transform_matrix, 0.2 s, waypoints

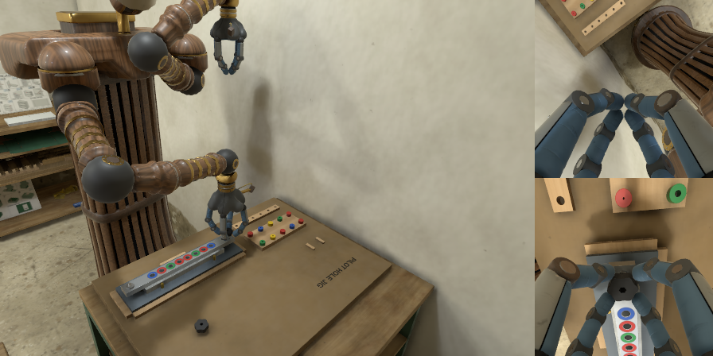R 497 -6 108, 0 1 -100, 48 -87 0, 40, tips 0 -30 179, 29 0 179, 0 29 178, -30 -1 178. L 289 252 622, 0 0 -100, 0 -100 0, 10, tips 0 14 179, 14 0 178, 0 -15 179, -14 0 178. Base. Camera 1169 -782 867, -49 74 -46, 82 57 4
right matrix: 0.875 0.485 0.004 0.497 0.485 -0.875 0.005 -0.006 0.006 -0.003 -1.000 0.108; gripper: 0.040; thumb: 0.000 -0.030 0.179; index: 0.029 0.000 0.179; middle: 0.000 0.029 0.178; ring: -0.030 -0.001 0.178
left matrix: 1.000 0.000 -0.002 0.289 0.000 -1.000 0.001 0.252 -0.002 -0.001 -1.000 0.622; gripper: 0.010; thumb: 0.000 0.014 0.179; index: 0.014 0.000 0.178; middle: 0.000 -0.015 0.179; ring: -0.014 0.000 0.178
base: 0.000 0.000 0.000

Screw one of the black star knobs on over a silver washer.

right matrix: 0.761 0.649 0.002 0.497 0.649 -0.761 -0.002 -0.007 0.001 0.003 -1.000 0.107; gripper: 0.058; thumb: 0.000 -0.042 0.178; index: 0.041 0.000 0.179; middle: 0.000 0.041 0.179; ring: -0.042 0.000 0.179
left index: 0.015 0.000 0.179; ring: -0.015 0.000 0.179
